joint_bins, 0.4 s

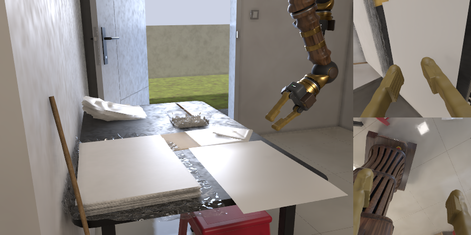R joints 124 46 68 133 109 77 -100, 328 -169 261, 0 0 -100, 0 -100 0, 100. L joints 114 -6 28 128 -114 -76 101, 384 208 94, 52 56 -64, -31 -58 -75, 27. Torso joints 363. Camera 177 1110 345, 50 -83 -26, -86 -51 -2

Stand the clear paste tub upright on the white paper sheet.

128 128 128 128 127 128 128 255 138 155 133 101 84 180 94 83 129
